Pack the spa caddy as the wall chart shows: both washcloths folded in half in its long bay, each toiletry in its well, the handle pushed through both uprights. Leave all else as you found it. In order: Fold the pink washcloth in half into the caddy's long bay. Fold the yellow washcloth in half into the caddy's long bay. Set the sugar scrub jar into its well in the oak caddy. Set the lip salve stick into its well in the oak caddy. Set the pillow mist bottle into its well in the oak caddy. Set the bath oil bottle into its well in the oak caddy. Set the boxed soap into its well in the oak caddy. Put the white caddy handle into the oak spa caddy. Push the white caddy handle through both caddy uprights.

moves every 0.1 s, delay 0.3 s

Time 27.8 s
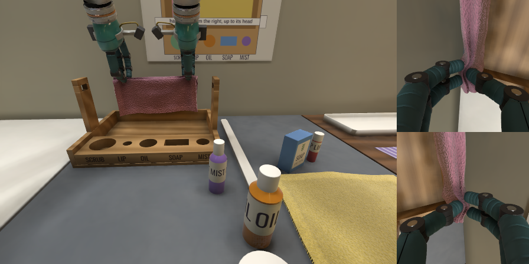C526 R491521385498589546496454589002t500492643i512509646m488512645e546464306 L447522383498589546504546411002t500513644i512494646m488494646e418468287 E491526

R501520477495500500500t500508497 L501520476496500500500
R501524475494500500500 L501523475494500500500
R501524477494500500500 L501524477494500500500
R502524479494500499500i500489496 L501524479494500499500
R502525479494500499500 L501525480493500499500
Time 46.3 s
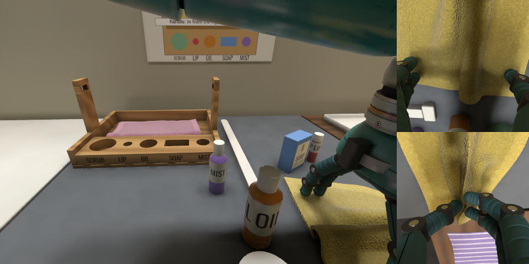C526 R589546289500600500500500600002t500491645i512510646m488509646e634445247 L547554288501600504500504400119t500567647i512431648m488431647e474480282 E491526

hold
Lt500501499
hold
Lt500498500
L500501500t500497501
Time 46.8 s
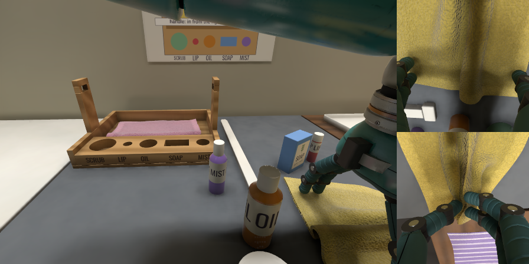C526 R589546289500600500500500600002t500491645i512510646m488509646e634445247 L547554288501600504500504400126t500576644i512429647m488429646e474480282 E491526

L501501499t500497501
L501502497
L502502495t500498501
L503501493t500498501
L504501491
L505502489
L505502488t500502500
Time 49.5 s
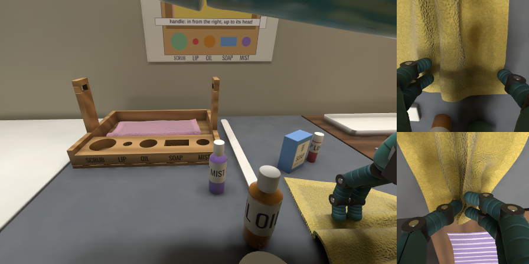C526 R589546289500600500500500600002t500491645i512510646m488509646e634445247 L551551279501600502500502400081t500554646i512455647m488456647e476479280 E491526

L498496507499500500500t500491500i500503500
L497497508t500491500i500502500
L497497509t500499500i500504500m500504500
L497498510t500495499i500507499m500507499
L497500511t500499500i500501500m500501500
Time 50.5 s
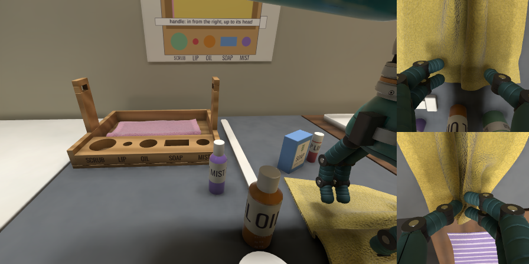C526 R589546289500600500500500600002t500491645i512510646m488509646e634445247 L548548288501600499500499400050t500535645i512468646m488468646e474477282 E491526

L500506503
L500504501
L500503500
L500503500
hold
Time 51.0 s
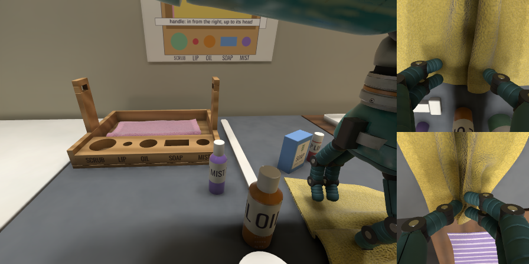C526 R589546289500600500500500600002t500491645i512510646m488509646e634445247 L548550290501600499500499400053t500535645i512466646m488466646e474479282 E491526

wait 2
L500501501
L499504501499499500500
L499506500
L500507500
L500506500
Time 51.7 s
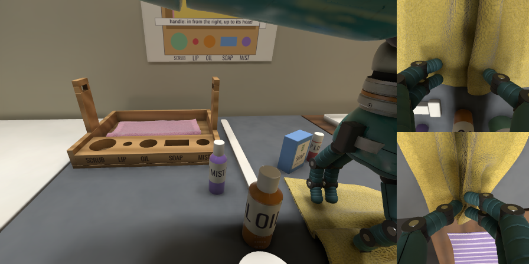C526 R589546289500600500500500600002t500491645i512510646m488509646e634445247 L548552290501600499500499400053t500535645i512466646m488466646e474480282 E491526

L500505500
L500505500
hold
L500503500
Lm500499501
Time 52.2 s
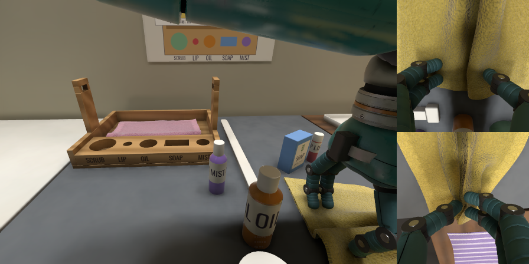C526 R589546289500600500500500600002t500491645i512510646m488509646e634445247 L547555290501600499501499400053t500535645i512466646m488466646e474481281 E491526

L500502500t500501500i500499501
L500501500
Li500498501m500498501
Lt500501501
hold
L500502500
hold
Lt500496499i500503500m500503500
L500502500498501500500t500495499i500505500m500505500
Lt500495500
Lt500495500i500505500m500505500
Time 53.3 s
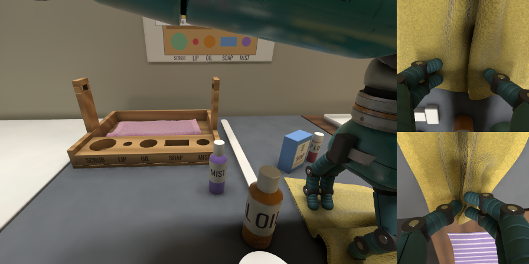C526 R589546289500600500500500600002t500491645i512510646m488509646e634445247 L548555290501600499501499400053t500536646i512466647m488466647e474481281 E491526

L501502498498500500500t500495500i500505500m500505500
Lt500495500
Lt500495500i500505500m500505500
Lt500495500i500505500m500505500
Lt500495500i500506500
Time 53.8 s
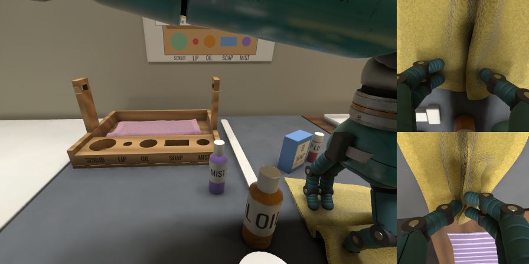C526 R589546289500600500500500600002t500491645i512510646m488509646e634445247 L547555291501600498501498400044t500529645i512468647m488468647e474481281 E491526

Lt500495500m500506500
Lt500495500i500502500m500501500
Lt500495500
Lt500495500i500501499
Lt500495500
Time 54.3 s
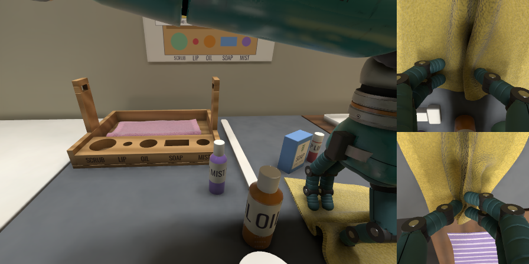C526 R589546289500600500500500600002t500491645i512510646m488509646e634445247 L548555291501600498501498400036t500522646i512469647m488469647e474481281 E491526

Lt500495500
Lt500494500i500501500m500501500
Lt500494500
Lt500494500
Lt500494500i500501500
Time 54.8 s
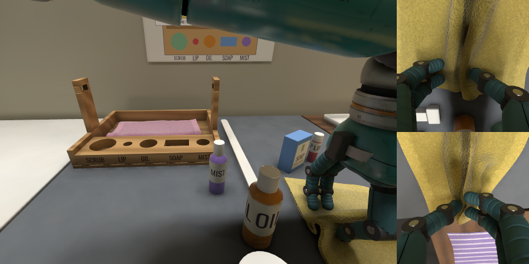C526 R589546289500600500500500600002t500491645i512510646m488509646e634445247 L548555291501600498501498400031t500516646i512468647m488468647e474481281 E491526

Lt500494500
Lt500493499
Lt500493499i500501500m500501500
Lt500496498i500503499m500503499
Lt500493496i500507499m500508499
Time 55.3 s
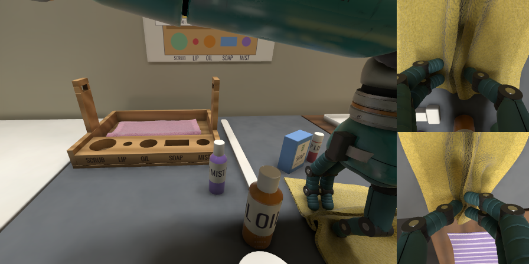C526 R589546289500600500500500600002t500491645i512510646m488509646e634445247 L548555291501600497501497400024t500508647i512467647m488467647e474481281 E491526

Lt500489494i500511498m500512498
Lt500489494i500512498m500512498
hold
L500502498t500494497m500509498
Li500508499
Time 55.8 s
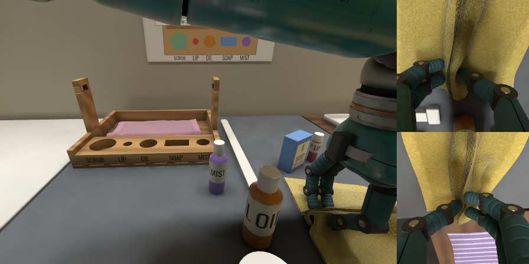C526 R589546289500600500500500600002t500491645i512510646m488509646e634445247 L548555291501600497501497400010t500498642i512471646m488471646e474481281 E491526

Lt500497499m500508499
L500501500t500506502i500510500m500509500
L500500501500501501500t500517503i500511500m500510500
L500501501t500519503i500510500m500509500
L500502501t500517502i500509500m500508500
L500501501i500507500m500506500
L500501501m500505500
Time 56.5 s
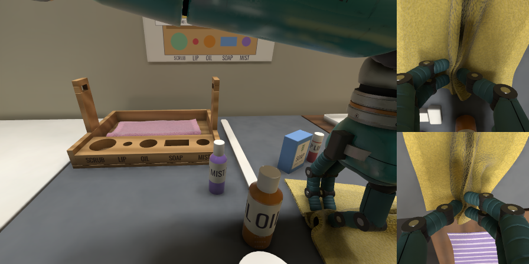C526 R589546289500600500500500600002t500491645i512510646m488509646e634445247 L548555291500600498500498400012t500507644i512478647m488479646e475481281 E491526

L500501501i500505499m500504500
L500501501500500500500t500499500i500504499
L500501502
L500501502t500498500
L500501503t500498500
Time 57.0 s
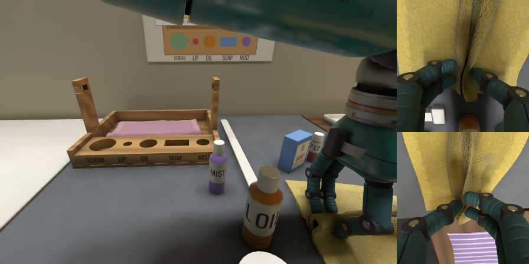C526 R589546289500600500500500600002t500491645i512510646m488509646e634445247 L547555293500600498500498400018t500520646i512484647m488485647e475481281 E491526

Lt500498500i500501500m500499500
Lt500497500i500499500
Li500498500m500497500
Lt500497499i500497500m500496500
Lm500496501
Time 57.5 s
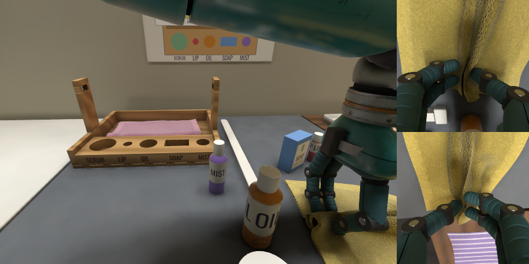C526 R589546289500600500500500600002t500491645i512510646m488509646e634445247 L548555294500600498500498400014t500518646i512487646m488487646e475481281 E491526

Lt500493500i500503501m500503501
Lt500494500m500503501
Lt500494500m500504501
Lt500498499i500506500m500506500
Lm500507500
Li500507499m500507499
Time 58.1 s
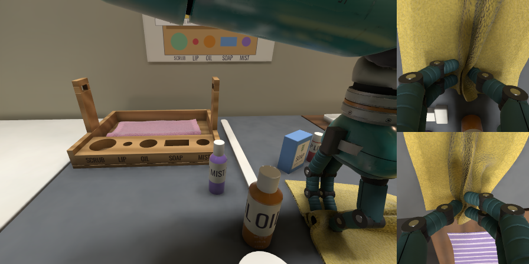C526 R589546289500600500500500600002t500491645i512510646m488509646e634445247 L547555294500600498500498400011t500515647i512487647m488487647e475481281 E491526

L500502499500500500500i500507499m500508499
Li500508499m500503499
Lt500496498i500503498m500504498
Lt500490497i500507497m500508497
Lt500485494i500510495m500511495
Lt500483493i500513495m500513495
Lm500512495
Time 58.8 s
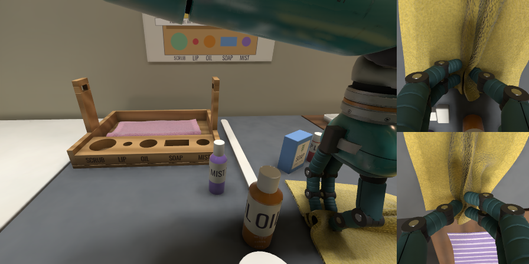C526 R589546289500600500500500600002t500491645i512510646m488509646e634445247 L547555294500600499500499400009t500517646i512491647m488491647e475481281 E491526

Li500512495
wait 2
L500499498501500500500
L500496497
R500499500 L500492497501500499500
R500497500 L500488496
R499495500 L500484496
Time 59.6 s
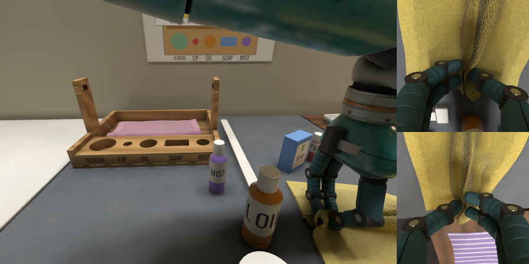C526 R589546289500600500500500600002t500491645i512510646m488509646e634445247 L547554294500600500500500400005t500515646i512492647m488493647e475480281 E491526

R499493500 L499481495
R499491500 L499481494
R500490500 L500482495
R500492500 L500487497
R500495500 L500492498
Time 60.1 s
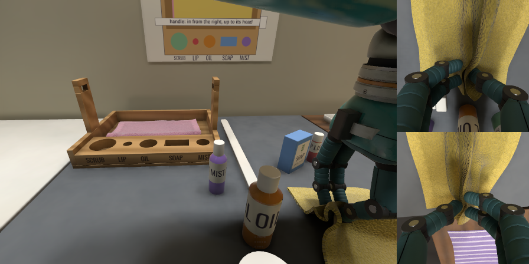C526 R589543289500600500500500600002t500491645i512510646m488509646e634443245 L547546292501600500500500400005t500514646i512492647m488493647e473475283 E491526

L500497499
hold
hold
hold
R499494500 L500494499
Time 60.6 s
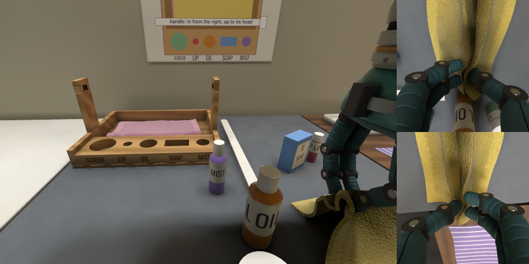C526 R589540289500600500500500600002t500491645i512510646m488509646e634442244 L547541290501600500500500400005t500514646i512492647m488493647e472473283 E491526

R499486500 L500485499
R500473500 L500472500
R501461499 L500461500
R500453499 L500453500
R499450499 L499449500
R499449500 L498448500
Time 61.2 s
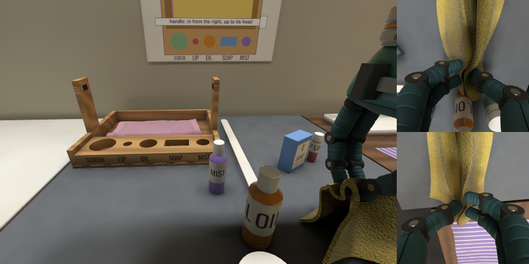C526 R589532289500600500500500600002t500491645i512510646m488509646e633438238 L547532290501600500500500400005t500514646i512492647m488493647e472467284 E491526

R496451501 L496450500
R488459502500500500500 L488459501
R478470503 L478470503
R465482506500500500500 L465481505500499500500
R454490508 L455490506
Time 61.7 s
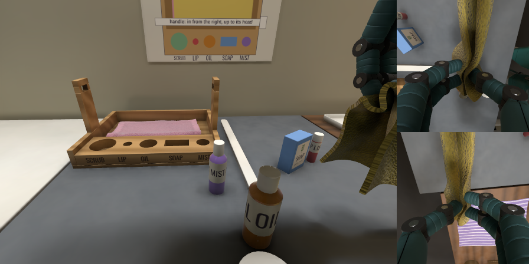C526 R587505289500600500500500600002t500491645i512510646m488509646e633435231 L546505290501600500500500400005t500514646i512492647m488493647e469452284 E491526

R449496508501499500500 L449496506501499501500
R448497508e483513560 L447497506
R448497508501499501500e474511561 L447497506
R447497508e469510559 L447497506500499500500e448493497
R447498508 L447497507501499500500e448490493
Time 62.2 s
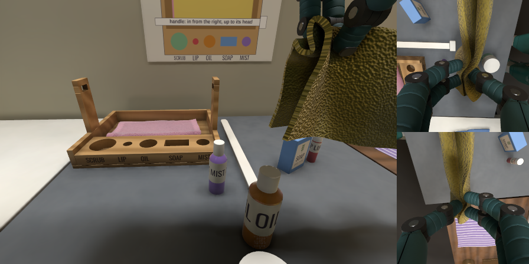C526 R565497293500600502499498600002t500491645i512510646m488509646e629442258 L523498293501600502502502400005t500514646i512492647m488493647e446450289 E491526

R447498508501499500500 L448497506
R447498508 L448498506500499501500
R448497508501499501500 L447497506
R448497508 L447497506501499501500
R448497509e450498527 L448497507
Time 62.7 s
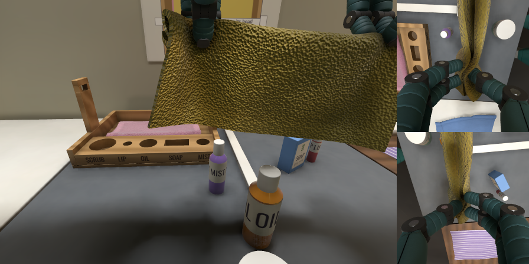C526 R536495297500600503497497600002t500491645i512510646m488509646e607446288 L495496297501600503503503400005t500514646i512492647m488493647e418448285 E491526

R449498512502499500500e449497522 L449498511
R451498518e452498517 L451498517501499501500
R457500527502499501500 L456499525502499501500
R464501535503500501500 L463501533503500501500
R476502543504500501500 L475503542503500500500
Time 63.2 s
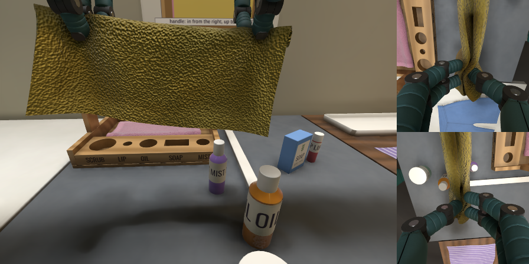C526 R508494303500600505496495600002t500491645i512510646m488509646e580446302 L466495302500600504504504400005t500514646i512492647m488493647e395450274 E491526

R487503546504499501500 L486503545503499500500
R496503531503500501500 L495503529
L500501510502500501500
Rt500512495
hold
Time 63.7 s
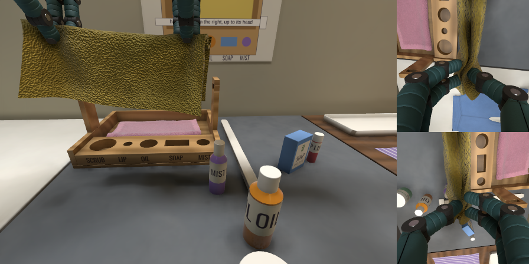C526 R493495324500600509496491599001t500491645i512510646m488509647e567448305 L451496322500600509505509401005t500514646i512492647m488493647e393452273 E491526

L500500500
hold
R501500501
hold
hold
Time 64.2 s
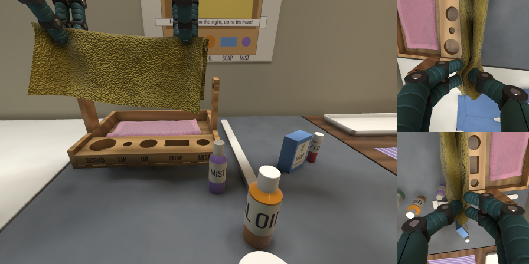C526 R493495325499599510496490599001t500491645i512510646m488509647e567448305 L451496323499599510505510401005t500514646i512492647m488493647e393452273 E491526

hold
hold
hold
hold
hold
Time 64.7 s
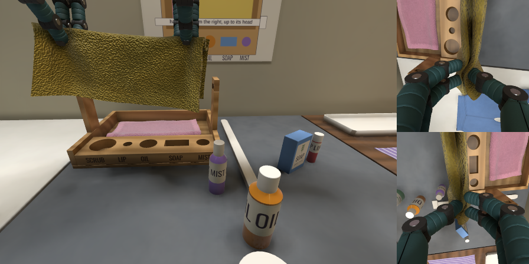C526 R494495325499599510496490599001t500491645i512510646m488509647e567448305 L451496323499599510505510401005t500514646i512492647m488493647e393452273 E491526

hold
hold
hold
hold
hold
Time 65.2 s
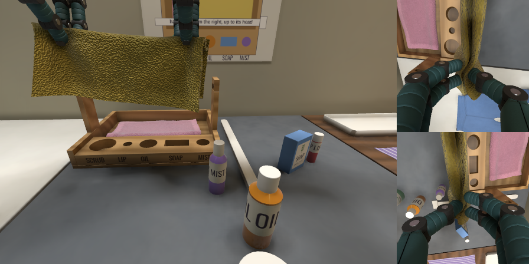C526 R494495325499599510496490599001t500491645i512510646m488509647e567448305 L451496323499599510505510401005t500514646i512492647m488493647e393452273 E491526

hold
hold
hold
hold
hold
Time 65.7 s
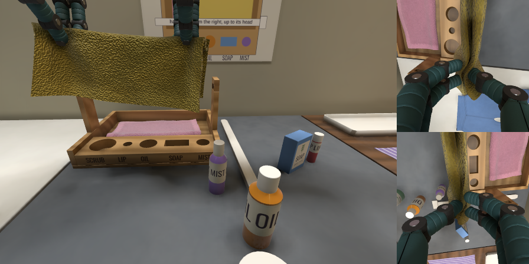C526 R494495325499599510496490599001t500491645i512510646m488509647e567448305 L451496323499599510505510401005t500514646i512492647m488493647e393452273 E491526

hold
hold
hold
hold
hold
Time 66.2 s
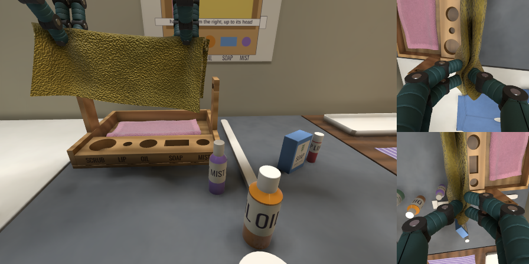C526 R494495325499599510496490599001t500491645i512510646m488509647e567448305 L451496323499599510505510401005t500514646i512492647m488493647e393452273 E491526

hold
hold
hold
hold
hold
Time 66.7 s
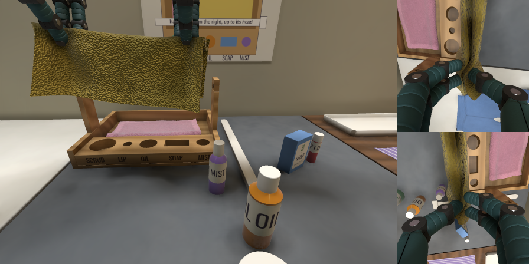C526 R494495325499599510496490599001t500491645i512510646m488509647e567448305 L451496323499599510505510401005t500514646i512492647m488493647e393452273 E491526

R499503512502499500500 L500505512501500499500
R499507525504499500500 L499510525503500499500
R499511536505500500500 L499516536505500500500
R499512541507500500500e493503501 L500520542507500500500
R500513543509500500500 L499523544509500500500
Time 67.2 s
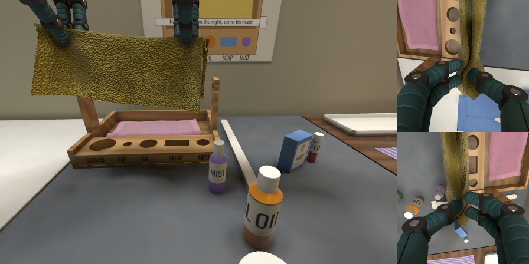C526 R493496328499599512495488599001t500491645i512510646m488510647e567449305 L451497327500599511505511401005t500514646i512492647m488493647e394454275 E491526

R499513544510500500500 L499523543510500501500
R499516543509500500500 L498523542510500501500
R499517543510500501500 L498521543510500500500
R498517543510500501500 L497519544510500500500
R498516543510500500500 L498517544510500501500
